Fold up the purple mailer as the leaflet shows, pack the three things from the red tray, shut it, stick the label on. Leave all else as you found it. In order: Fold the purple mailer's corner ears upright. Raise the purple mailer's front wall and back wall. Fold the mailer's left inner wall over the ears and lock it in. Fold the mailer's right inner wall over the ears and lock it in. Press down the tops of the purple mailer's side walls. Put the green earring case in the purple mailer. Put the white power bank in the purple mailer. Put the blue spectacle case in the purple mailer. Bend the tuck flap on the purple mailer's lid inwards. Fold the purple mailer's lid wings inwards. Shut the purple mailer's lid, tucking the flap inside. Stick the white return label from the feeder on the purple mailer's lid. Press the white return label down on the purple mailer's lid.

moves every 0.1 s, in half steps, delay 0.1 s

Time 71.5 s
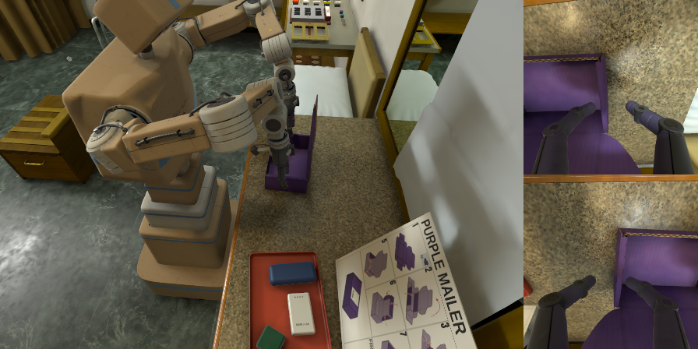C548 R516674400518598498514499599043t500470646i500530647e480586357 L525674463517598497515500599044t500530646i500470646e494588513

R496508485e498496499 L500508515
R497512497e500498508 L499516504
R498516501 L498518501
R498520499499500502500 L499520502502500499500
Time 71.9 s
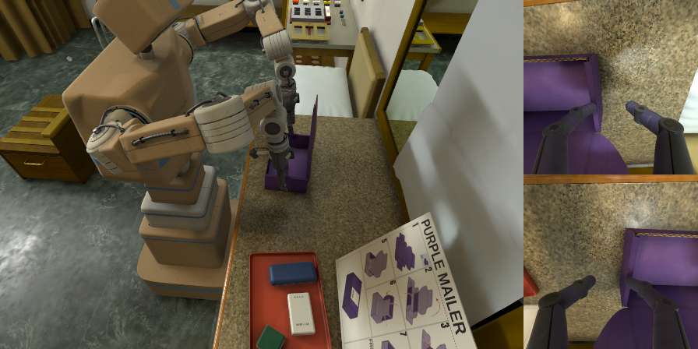C548 R516675398518598498514499599042t500469646i500529646e479585356 L526675465517598496515501599043t500530646i500471645e495589514

R498520499i500502502 L499522504i500498502
R497520497i500503503 Li500497503
R497522497i500504504 L499522504i500497504
hold
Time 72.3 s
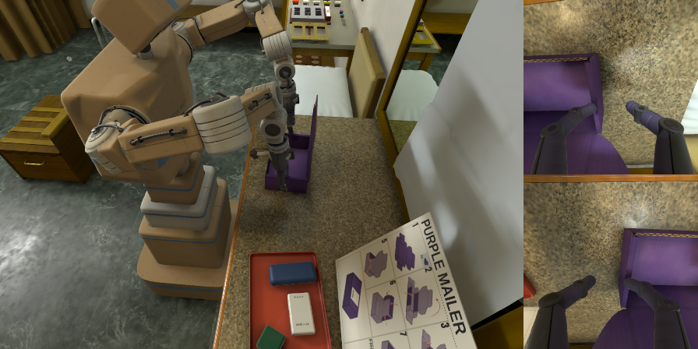C548 R516676398518598500514498599041t500469646i500528644e479586355 L526676465518598495515502599043t500530646i500471644e495590515

Ri500506505 Li500496505
hold
Ri500507506 Li500495506
Ri500508506 Li500494506
R497516495i500509506
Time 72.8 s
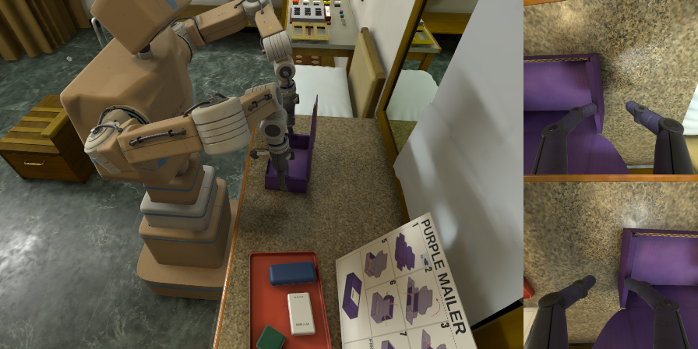C548 R516676398518598500514497599040t500469646i500527644e479586355 L526676464517598494515503599042t500530646i500472645e495590515

R497506497i500510506 Li500493506
R498500499i500510505 Li500492506
R499502502i500510504 Li500491505
R500508506 Li500490505
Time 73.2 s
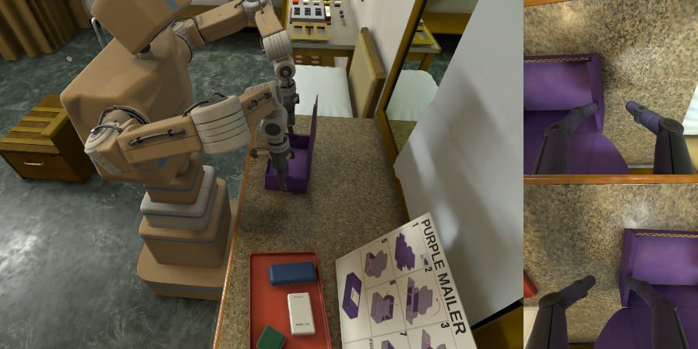C548 R516675398517599499515498599043t500469646i500529648e479585356 L526675464517598494515503599041t500530646i500473646e495590515

R500518506 Li500489505
R499524502i500511502 Li500488505
R498526501 Li500488505
R498526499i500514502 Li500488505
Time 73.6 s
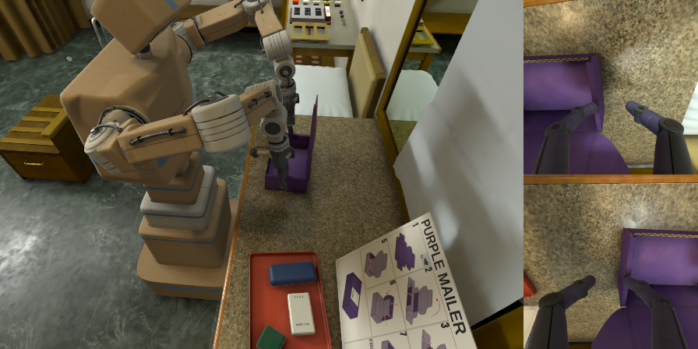C548 R516675399518598499514498599040t500469646i500527647e479586356 L526675464517598494515503599042t500531646i500472646e495590515

R498526499i500515503 L499526504i500487504
R498526499
Ri500516504 Li500486504
Ri500517505
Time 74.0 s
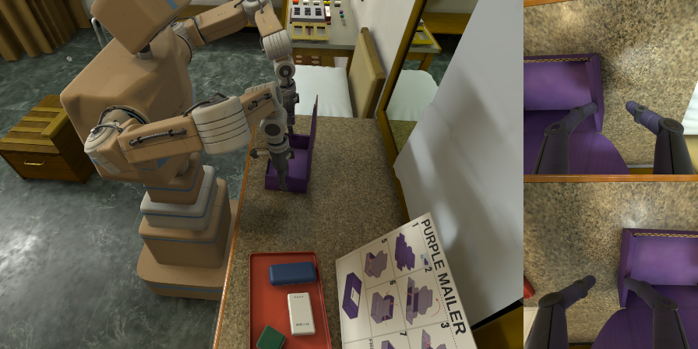C548 R516676399518598500514497599040t500469646i500527645e480586356 L526675465517598494515503599043t500531646i500471646e495590515

Ri500518505 Li500486504
hold
R497510497i500519505 L499512504i500486504
R497480495i500520505 L500484508i500486504
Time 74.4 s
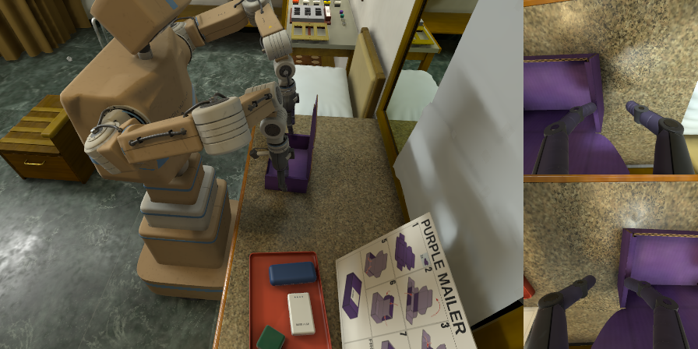C548 R516676399518598500514497599041t500469646i500527645e480586356 L526675465517598494515503599044t500530646i500470646e495590516

R489462497i500519504 L492464508e485460492
R471460501i500506501 L473458507i500498500e481452497
R462472504i500490498 L462470506i500509497e486468504
R475488500i500486497 L476488504i500511497
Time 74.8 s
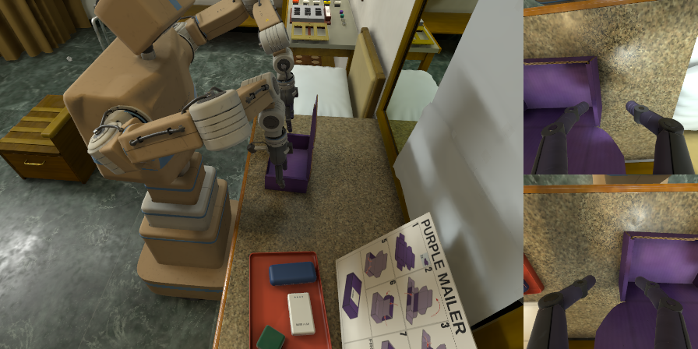C548 R512669398517598498514500599055t500469646i500542649e477581355 L522669467517598497515500599052t500531646i500462649e491582516

R494496500
R500500500i500494499
hold
hold
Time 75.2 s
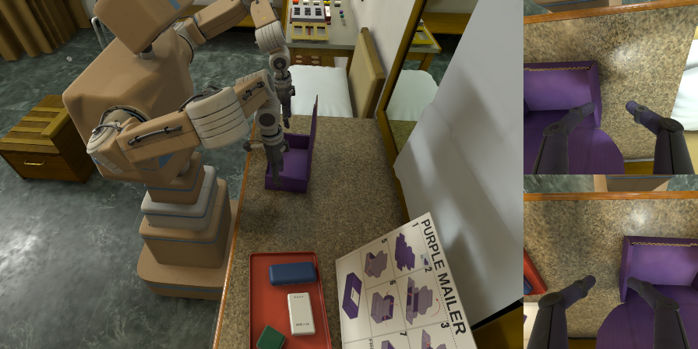C548 R511669398517599497514500599044t500470646i500531647e477581355 L522669467517598497515500599045t500531646i500469647e491582516

hold
B502508492
B506522478
B510534465
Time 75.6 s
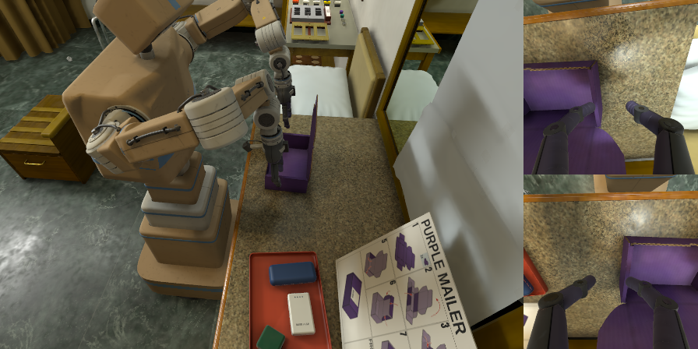C548 R511669398517599497517500599044t500469646i500530647e476581357 L523668467517598497517499598045t500531646i500469647e495582518

B511535464
B508528471
B503513487
hold
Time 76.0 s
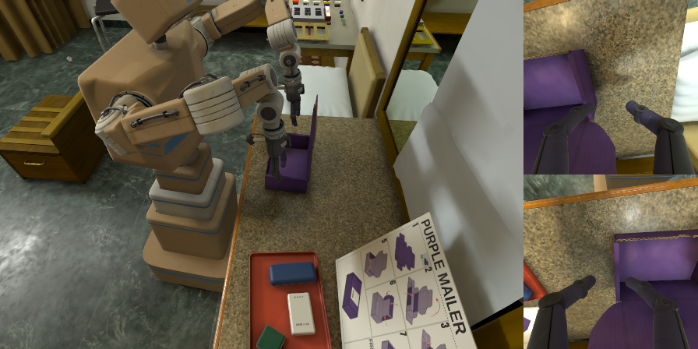C548 R512669403516599495525501597044t500470646i500530647e473581363 L530669470517599495525500597045t500531646i500469647e505582522

hold
hold
hold
R486492452499504496500t500493500i500507500 L498496505492516501500t500496500i500506499
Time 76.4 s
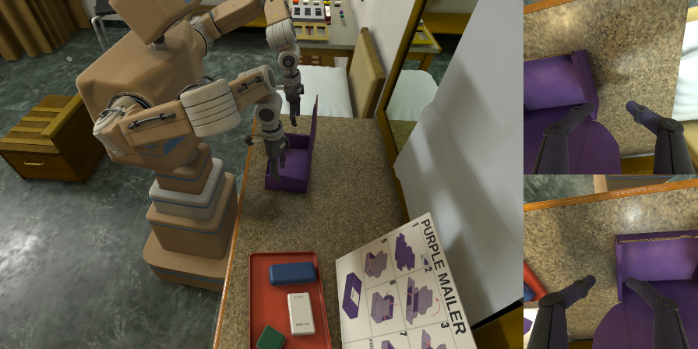C548 R512669402517599496525500597044t500470646i500530647e473581363 L529669469517598496525500597045t500531646i500469647e505582522

R471488397497510493500t500491500i500508500 L496492506485532501500
R465488353497512493500t500493500 L495488508482538503500t500496500i500506499
R465492336497512493500e415510380 L495486515482538505500t500496500i500505500
R470498327497512493500i500502500e403518387 L495484521481538505500t500496500i500504500
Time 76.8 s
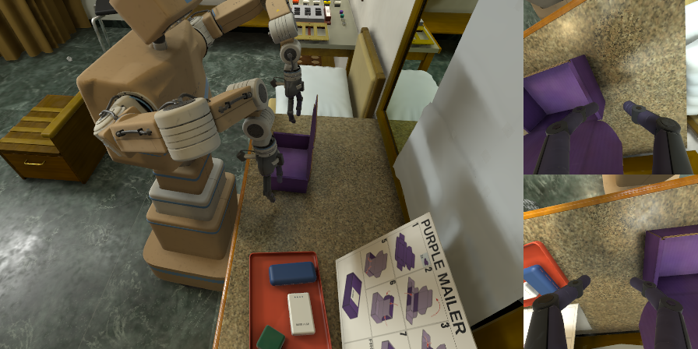C548 R506667374522597493532500595059t500461646i500537647e460581340 L529667471512597481548512587033t500525646i500476646e504584534

R477506333495512493500 L492480524480538503500t500496500i500504500
R485512332495512493500 L493474531482538503500t500496500i500504500
R489514333493512494500 L492470535482538503500t500496500i500504500
R489518339493512492500e431542454 L490466540482538505500t500496500i500504500
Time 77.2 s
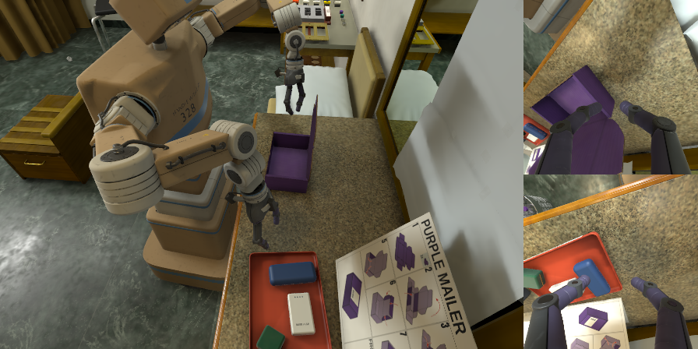C548 R503669340525596489540500592060t500461646i500538647e440590322 L527662476502594466569523568023t500520646i500481646e501586549

R492518345495512491500 L491466542482536505500t500496500i500504500
R493516359495512491500 L491476527488524502500t500496500i500504500
R493516376493512492500 L495490510t500496500i500504500
R493514393493510494500 Lt500496500i500504500
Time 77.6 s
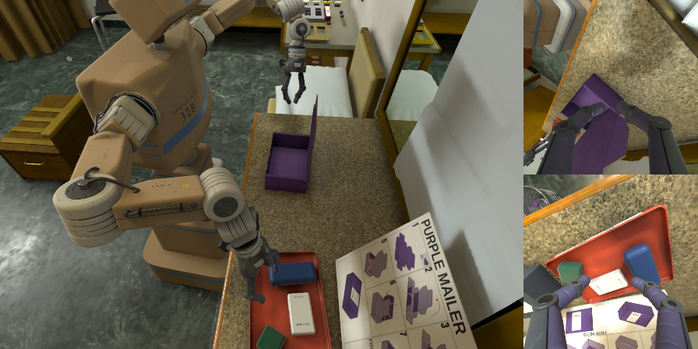C548 R501674310530594485547499588060t500461646i500538647e428598316 L526657482494590458579530553014t500515646i500485646e498587557

R495510408496508495500 Lt500496500i500504500
R496508422496506495500e496522495 Lt500496500i500504500
R497506437496506495500e499520496 Lt500496500i500504500
R497502465e504512499 Lt500496500i500504500
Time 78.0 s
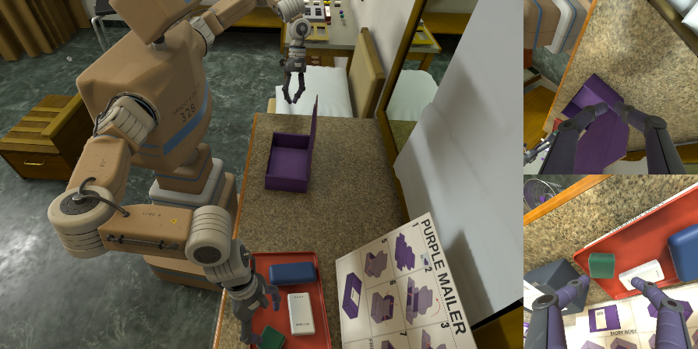C548 R500677293531593482551499586060t500461646i500538647e426603314 L526657481494591458579530553004t500510646i500490646e498587557

Lt500496500i500504500
R498496501 Lt500496500i500505500
Lt500498499i500504498
Lt500488494i500518491
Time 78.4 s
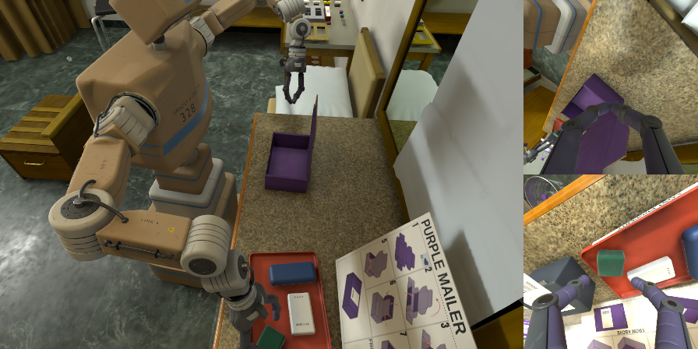C548 R500677291532593481552500586060t500461646i500538647e426603314 L526657481494591458579530553000t500506645i500494646e498587557

Lt500493497i500511495
L499498503t500497499i500504498
R501494504 L500498504t500498499i500504499
Lt500498499i500504499
R499496503
Li500504498
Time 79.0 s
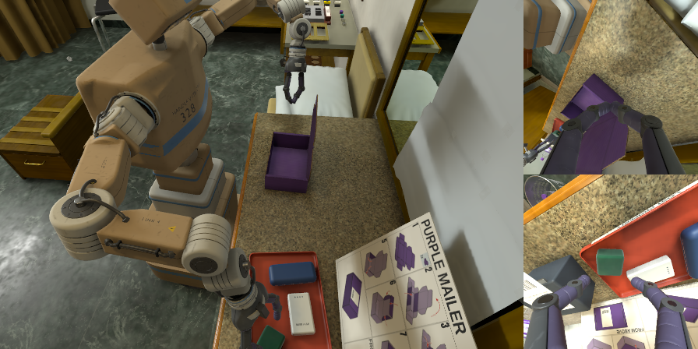C548 R500677291532593481552500586060t500461646i500538647e426603314 L526658482494591458579530553000t500507646i500493647e498587557

hold
R503510501
R510534503
R511546502e520524501
R507542502499498498500 Lt500498499
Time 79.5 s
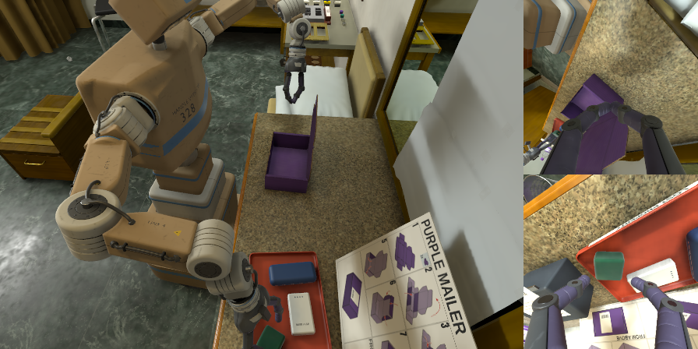C548 R502683291532593481552500586060t500461646i500538647e428605314 L526658482494591458579530553000t500507646i500493646e498587557

R501532502
R499522503
R497512503
hold
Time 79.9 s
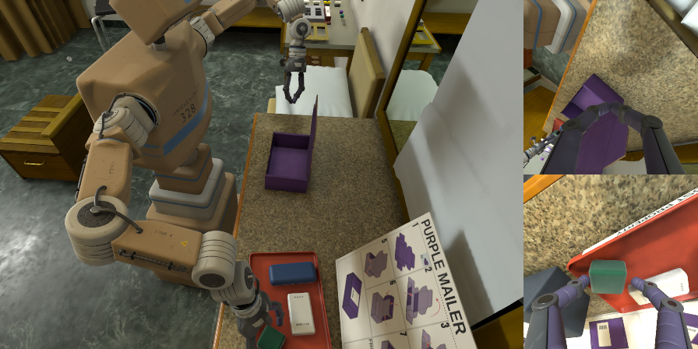C548 R502689291532593481551500586060t500461646i500538647e429608314 L526657482494591458579530553000t500507646i500494646e498587557

hold
hold
Rt500511500i500489500
Rt500504500i500494499
Rt500510498i500484497
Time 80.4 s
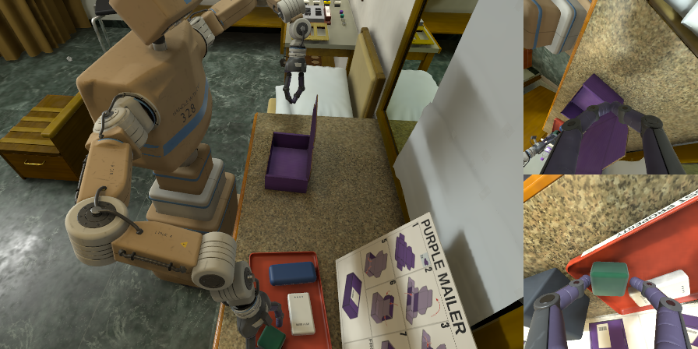C548 R502689291532593481551500586049t500467646i500533647e428608314 L526658482494591458579530553000t500507646i500494646e498587557

Rt500516496i500476493
Rt500518495i500476493
Rt500518495i500476493 Li500503499
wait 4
Re507512502
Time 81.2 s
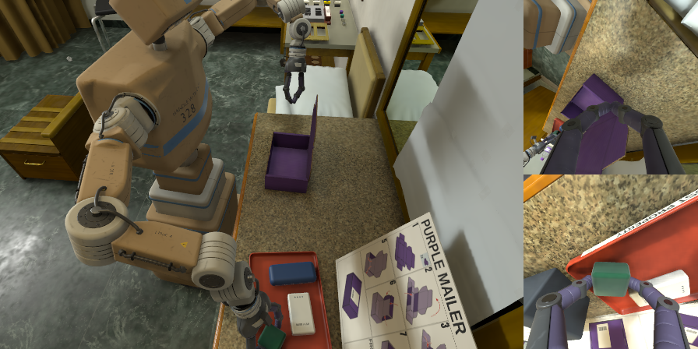C548 R502689291532593481551500586046t500468645i500531646e428608314 L526658482494591458579530553000t500507646i500493646e498587557

R498488501e506510500
R498468501e503500501
R499446513e503488501
R505430541500498500500e506474504
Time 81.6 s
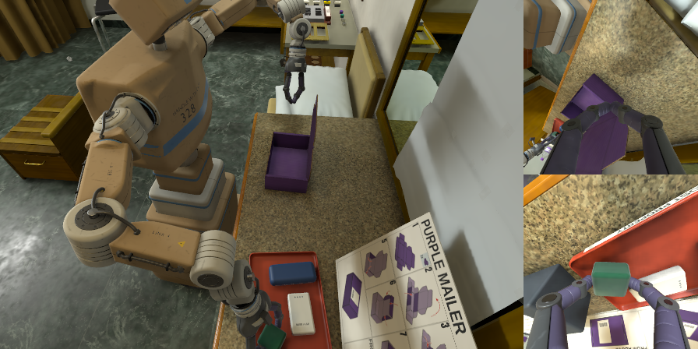C548 R502684291532593481551500586046t500468645i500531646e428608314 L526657482494591458579530553000t500507646i500493646e498587557

R509428569500494500500
R513444594498492501500
R515462610501490502500
R518470630501488502500e541466517
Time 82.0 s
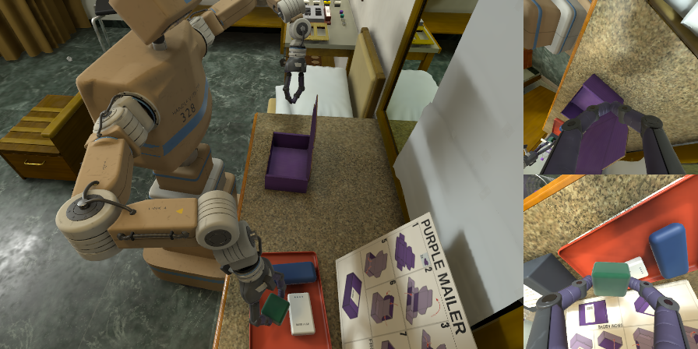C548 R505673306533592482547500588046t500468645i500531646e428604314 L526658482494591458579530553000t500507646i500493646e498587557

R522474646500488500500e556448528
R522476657500490500500e570448537
R522480663503488501500
R524484673503488501500
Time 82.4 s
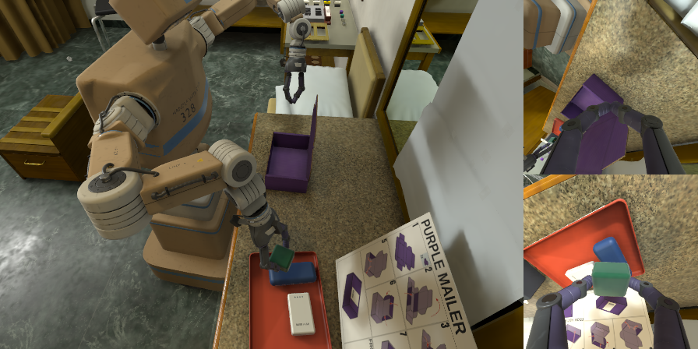C548 R510668341535592485539500592046t500468645i500531646e443594322 L526658482494591458579530553000t500507646i500493646e498587557

R522488669503488501500
R521492666503488501500
R520494657503488501500e590470605
R520496657500488500500e583476616
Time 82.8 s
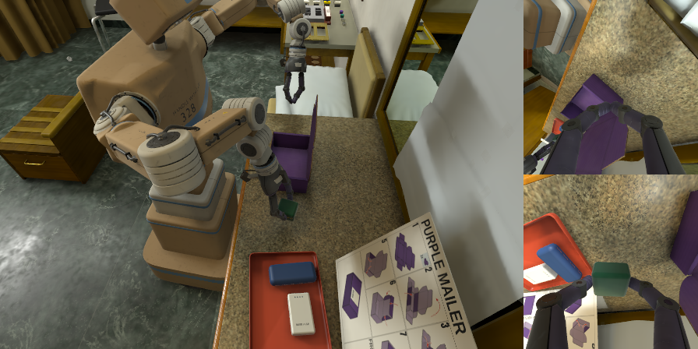C548 R515666371535593487533500595046t500468645i500531646e459589335 L526658482494591458579530553000t500507646i500493646e498587557

R519496656500488500500e572486620
R519498649502488499500e559498619
R521498644502488499500e547500621
R527500642502488499500e537508625
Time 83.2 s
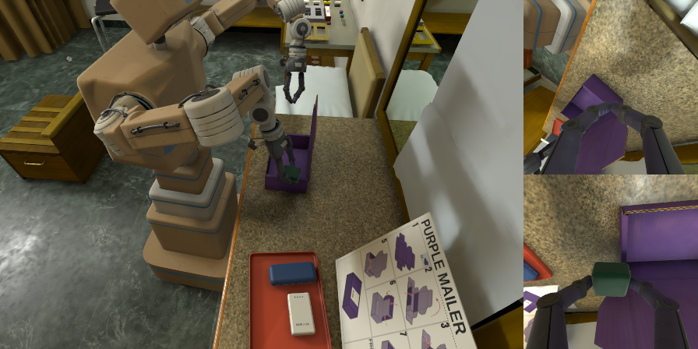C548 R520666406536593490524501597046t500468645i500531646e476585367 L526658482494591458579530553000t500507646i500493646e498587557

R528502635502490499500e525512621
R529504615502490499500e514516608
R528506596502490499500e506518594
R527506575501492497500
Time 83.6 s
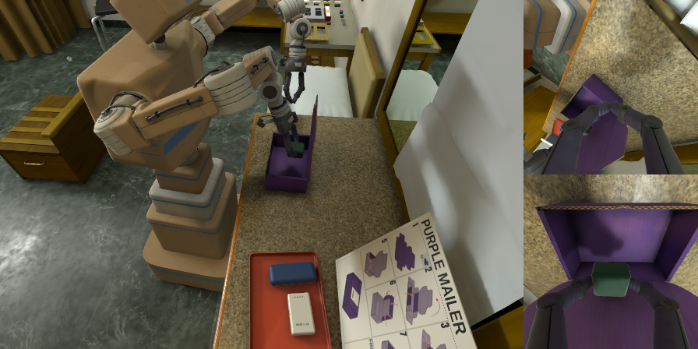C548 R527668432536593493517501599046t500468645i500531646e480587391 L526658482494591458579530553000t500507646i500493646e498587557

R521506550
R511502524
hold
hold
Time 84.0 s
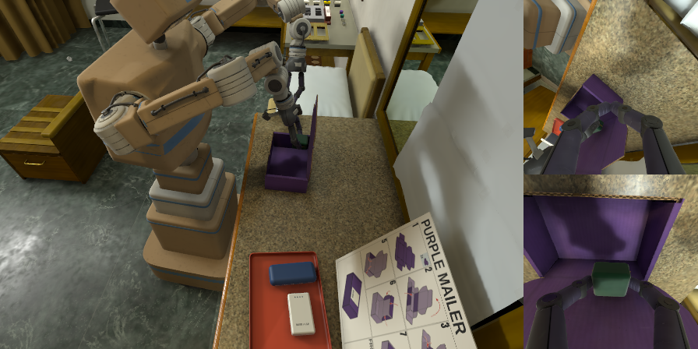C548 R530669439537593494515500599046t500468645i500531646e480589398 L526658482494591458579530553000t500507646i500493646e498587557

Li500504498
hold
R499498496
R498498494
R497498493
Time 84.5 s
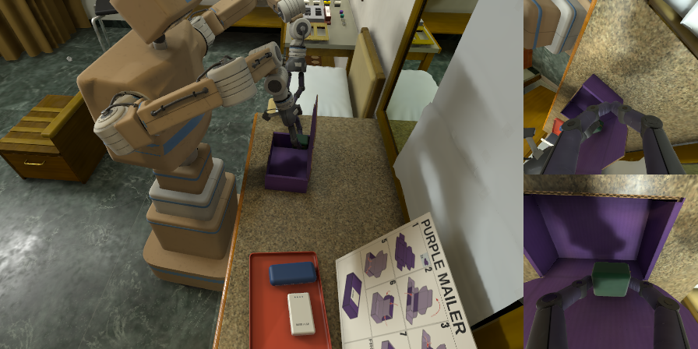C548 R530669439537593494515500599046t500468645i500531646e480589398 L526658482494591458579530553000t500507646i500494646e498587557

hold
hold
Li500503499
R497500499
R501518497500498500500
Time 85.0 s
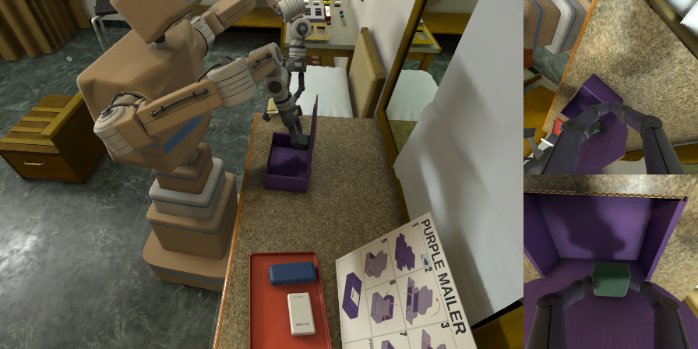C548 R530669438537593494515500599046t500468645i500531646e480589397 L526658482494591458579530553000t500507646i500493646e498587557

R504540499
R504560499
R499568498
R497560499
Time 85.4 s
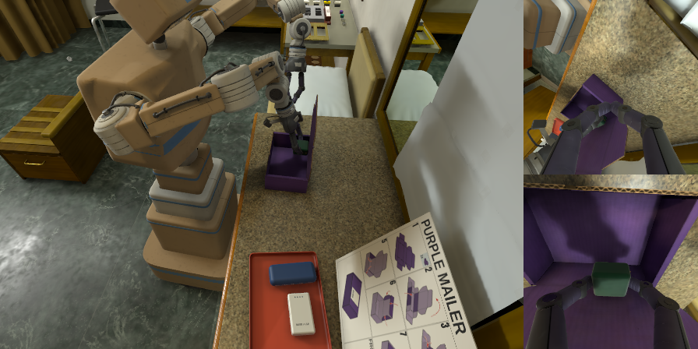C548 R531677438537593494515500599046t500468645i500531646e481594398 L526658482494591458579530553000t500507646i500493646e498587557

R497546497
R497530499
R497520499
hold
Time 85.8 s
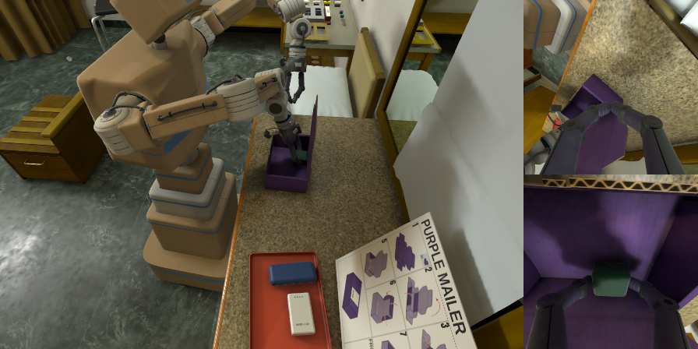C548 R531688438537593494514500599046t500468645i500531646e483601398 L526658482494591458579530553000t500507646i500493646e498587557

hold
hold
R497498497t500509498i500487497
Rt500499500i500499500
Rt500498500i500502500
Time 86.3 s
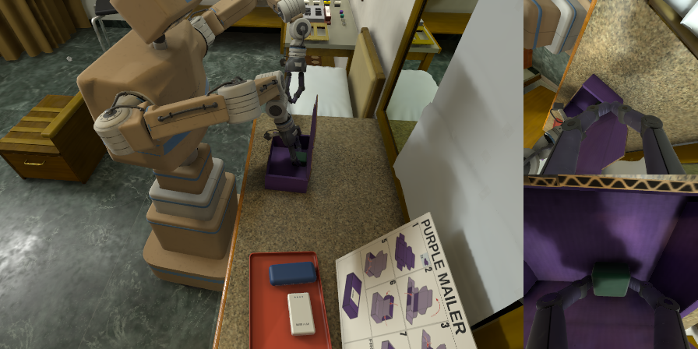C548 R531689438537593494514500599047t500468645i500531646e483602398 L526658482494591458579530553000t500507646i500493646e498587557

R497496499t500496500i500504500
hold
hold
Ri500502500
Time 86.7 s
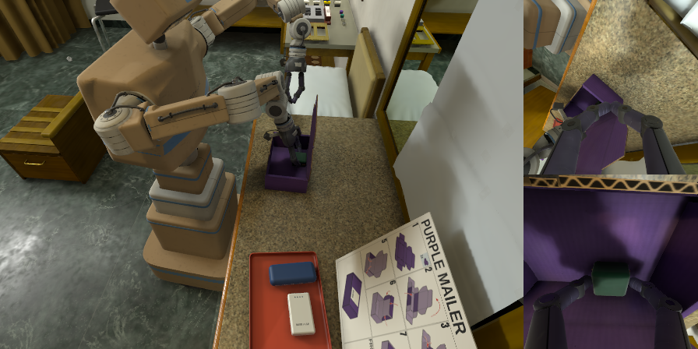C548 R531689438537593494514500599054t500464646i500535646e483602398 L526658482494591458579530553000t500507646i500493646e498587557

Rt500499500
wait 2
R497484499
R497460499
R495432498e490454497
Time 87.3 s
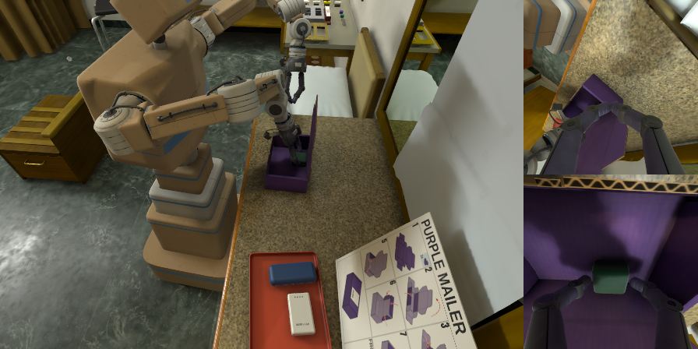C548 R531687438537593495514500599056t500463646i500536646e483602398 L526658482494591458579530553000t500507646i500493646e498587557

R491410499e484438498
R485418489500506500500e481436496
R479448467500518500500e485452489
R470474432500528500500e489458466
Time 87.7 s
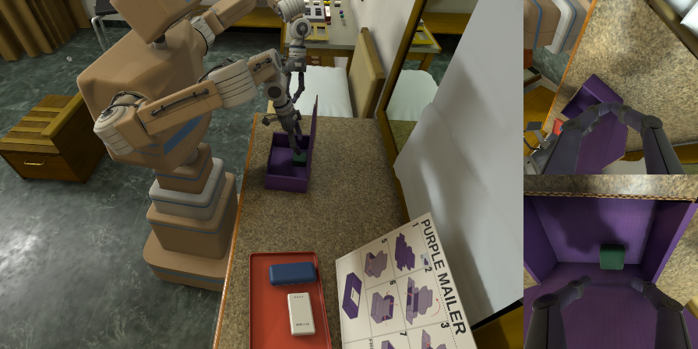C548 R529671436537592493520500598056t500463646i500536646e479588396 L526658482494591458579530553000t500507646i500493646e498587557

R462486390500536500500e486454435
R458490364501538502500e485462411
R461494354501536502500e481470407
R468496356499538503500e477474412
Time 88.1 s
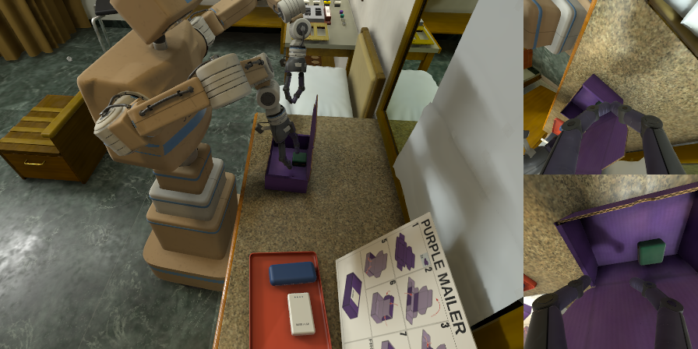C548 R522669414535593485541499591056t500463646i500536646e477581384 L526658482494591458579530553000t500507646i500493646e498587557

R474498364499538503500e479486422
R480500375498538501500e480498426
R481498379498536501500e479504429
R482500376498538501500e475506430
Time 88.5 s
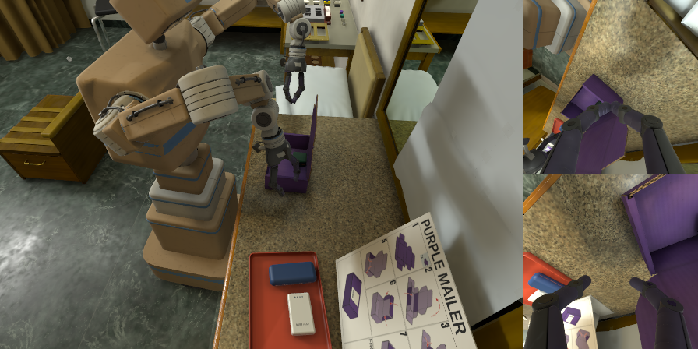C548 R517669383528593475566500575056t500463646i500536646e471577362 L526658482494591458579530553000t500507646i500493646e498587557

R483500373500538500500e473510431
R490504373500536500500e473516435
R498508368500536500500e475522441
R507512367498536501500e482530449
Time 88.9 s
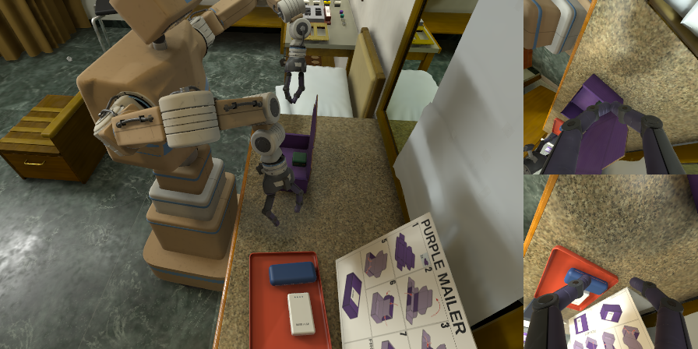C548 R515670356520593469584500554056t500463646i500536646e464580347 L526658482494591458579530553000t500507646i500493646e498587557

R510514363498538501500
R511516367498538501500
R512516375497538499500
R511514391497534499500
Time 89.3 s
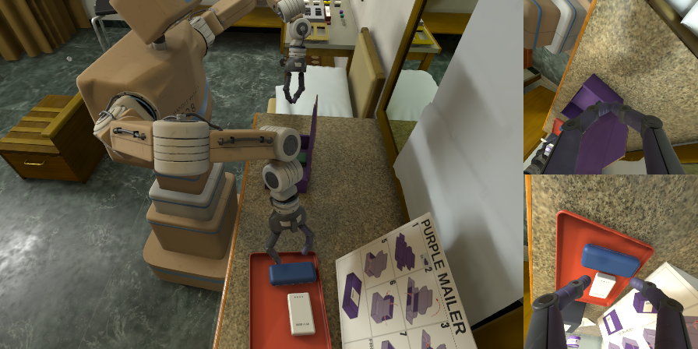C548 R517674328510593465596501529056t500463646i500536646e463587340 L526658482494591458579530553000t500507646i500493646e498587557

R508514405497530499500
R506512416499526498500
R506510427499522498500
R504506449497516499500
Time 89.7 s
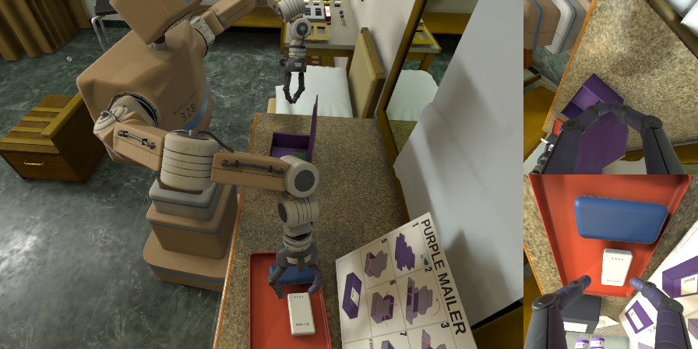C548 R518677311504593464599501512056t500463646i500536646e465592339 L526658482494591458579530553000t500507646i500493646e498587557

R500502478497508499500 Li500504498
R499498496
hold
hold
hold
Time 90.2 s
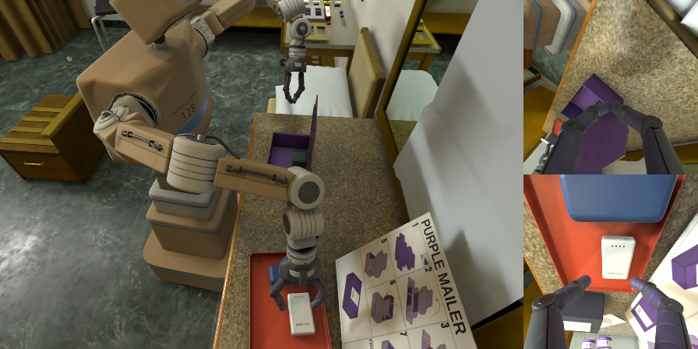C548 R519678306502593463600500506056t500463646i500536646e467595340 L526658482494591458579530553000t500507646i500494646e498587557

hold
R498498505
R496498506
hold
Li500503499
